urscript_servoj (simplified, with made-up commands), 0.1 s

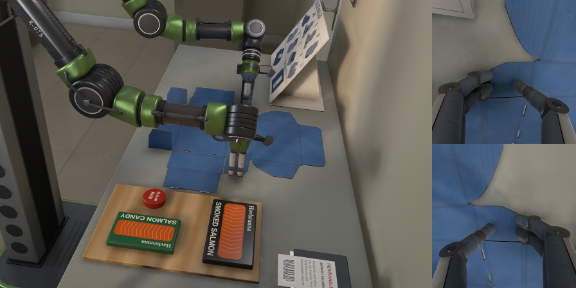R joints 3 28 64 49 -93 89, 634 -145 21, 1 16 -99, 0 -99 -16, 31, tips 0 -23 145, 12 25 147, -12 25 147. L joints 8 29 63 49 -97 86, 634 195 21, 0 -17 -99, 0 -99 17, 31, tips 0 23 145, 12 -25 147, -12 -25 147. Torso joints 687. Base. Camera 642 -1070 757, -6 81 -59, 99 13 7
right: servoj([0.0543, 0.4844, 1.1256, 0.8630, -1.6316, 1.5619])
right: rq_move(193)
right: set_thumb([0.000, -0.023, 0.145])
right: set_index([0.012, 0.025, 0.147])
right: set_middle([-0.012, 0.025, 0.147])
left: servoj([0.1463, 0.5040, 1.0938, 0.8619, -1.6952, 1.4937])
left: rq_move(193)
left: set_thumb([0.000, 0.023, 0.145])
left: set_index([0.012, -0.025, 0.147])
left: set_middle([-0.012, -0.025, 0.147])
set_torso([0.687])
set_base([0.000, 0.000, 0.0000])

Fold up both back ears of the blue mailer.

right: servoj([0.0499, 0.4788, 1.1591, 0.8722, -1.6487, 1.5883])
right: rq_move(199)
right: set_index([0.012, 0.021, 0.147])
right: set_middle([-0.012, 0.022, 0.147])
left: servoj([0.1421, 0.4972, 1.1295, 0.8721, -1.7137, 1.5209])
left: rq_move(198)
left: set_thumb([0.000, 0.024, 0.146])
left: set_index([0.012, -0.023, 0.147])
left: set_middle([-0.012, -0.022, 0.146])
set_base([0.000, 0.000, 0.0002])
